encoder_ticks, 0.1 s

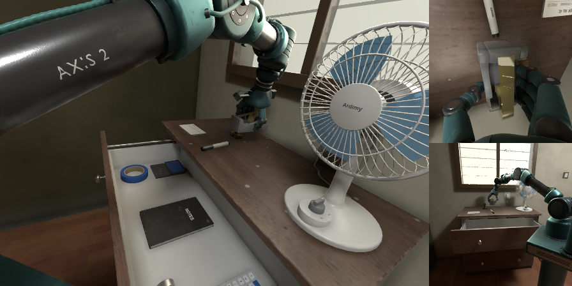R joints 24 57 49 -26 58 -43, 791 -242 303, 29 12 -95, 69 66 30, 54, tips 0 -38 144, 35 33 147, 12 34 146, -12 35 146, -35 35 147. Camera 25 -274 513, 90 20 -39, 26 -96 12
2322,2700,2607,1751,2711,1564,54,0,-38,144,35,33,147,12,34,146,-12,35,146,-35,35,147

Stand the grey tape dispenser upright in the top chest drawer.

2323,2700,2604,1747,2716,1567,40,0,-6,134,35,18,144,12,19,144,-12,21,144,-35,22,145
